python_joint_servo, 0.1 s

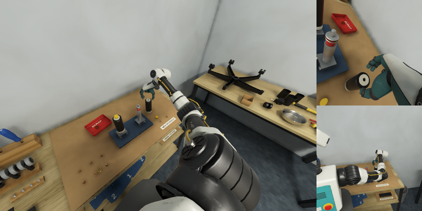R joints 32 50 70 68 -77 -41, 514 -536 157, 0 0 -100, 90 43 0, 57, tips 15 11 125, 24 83 126, 7 82 126, -10 40 66, -21 39 59. Torso joints 336. Base. Head -51 42. Camera 65 -71 701, 43 -57 -70, -78 -62 3
arm.servo_j([0.559, 0.873, 1.228, 1.184, -1.352, -0.709])
arm.gripper.move(0.057)
arm.move_thumb(0.015, 0.011, 0.125)
arm.move_index(0.024, 0.083, 0.126)
arm.move_middle(0.007, 0.082, 0.126)
arm.move_ring(-0.010, 0.040, 0.066)
arm.move_little(-0.021, 0.039, 0.059)
torso.move(0.336)
base.move(0.000, 0.000, 0.000)
head.move(-0.896, 0.739)

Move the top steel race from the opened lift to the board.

arm.gripper.move(0.060)
arm.move_thumb(0.015, -0.003, 0.125)
arm.move_index(0.019, 0.098, 0.126)
arm.move_middle(0.005, 0.052, 0.106)
arm.move_little(-0.022, 0.039, 0.059)
